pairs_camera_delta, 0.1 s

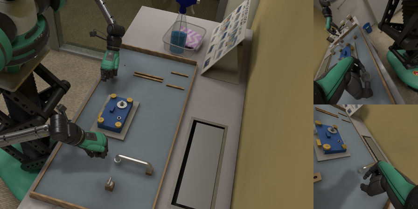R -212 171 1167, -8 69 72, 94 -19 28, 5, tips 15 32 125, 16 61 126, 6 44 74, -10 40 66, -21 39 60. L -229 -122 1534, -8 68 72, 19 -70 68, 17, tips 17 -22 107, 18 -63 108, 6 -44 65, -10 -41 58, -21 -41 53. Base. Camera 1838, 8 -69 -72

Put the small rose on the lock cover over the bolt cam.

R: position x=+0 y=+0 z=+0 grip=+1 thumb thumb_x=+0 thumb_y=+0 thumb_z=+0 index index_x=+0 index_y=-1 index_z=+0 middle middle_x=+0 middle_y=+0 middle_z=+0 ring ring_x=+0 ring_y=+0 ring_z=-1 little little_x=+0 little_y=+0 little_z=+0 | L: position x=+14 y=+11 z=-46 rotation rx=+1.3 ry=-9.6 rz=-9.4 grip=-15 thumb thumb_x=-1 thumb_y=-2 thumb_z=-1 index index_x=+1 index_y=+5 index_z=-2 middle middle_x=+0 middle_y=-1 middle_z=+0 ring ring_x=-1 ring_y=-1 ring_z=-1 little little_x=+1 little_y=+0 little_z=+0 | base forward=+0 left=+0 turn_left=+0.0
